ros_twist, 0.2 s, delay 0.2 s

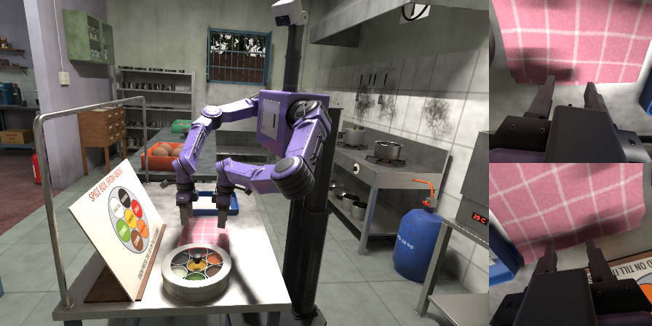R 473 101 64, -4 1 -100, 31 95 -1, 48. L 341 143 64, 4 -1 -100, -32 -95 0, 49. Base. Camera 531 1045 573, -27 -92 -28, -96 26 6

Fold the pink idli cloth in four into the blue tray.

right_twist: {linear: {x: 0.002, y: 0.014, z: -0.076}, angular: {x: 0.01, y: 0.03, z: 0.13}}
right_gripper: {position: 0.048}
left_twist: {linear: {x: 0.004, y: -0.014, z: -0.081}, angular: {x: 0.01, y: 0.00, z: 0.14}}
left_gripper: {position: 0.049}
cmd_vel: {linear: {x: 0.000, y: 0.000}, angular: {z: 0.00}}
